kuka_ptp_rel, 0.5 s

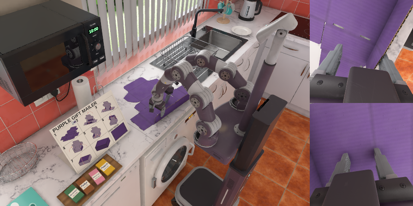R joints -14 52 14 73 28 40 -96, 536 -2 928, 1 31 -95, 100 -2 0, 55. L joints -1 27 17 108 24 21 -102, 455 152 977, 14 -15 -98, -98 -17 -12, 80. Torso joints 765. Base. Camera -305 1007 2137, 49 -54 -69, -72 -69 2

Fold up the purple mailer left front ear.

R: PTP_REL {A1 0.02, A2 -0.04, A3 0.03, A4 0.06, A5 0.05, A6 -0.04, A7 -0.07}
R: GRIP(55.1)
L: PTP_REL {A1 5.74, A2 6.55, A3 -0.57, A4 -3.71, A5 -3.11, A6 -0.58, A7 13.96}
L: GRIP(80.0)
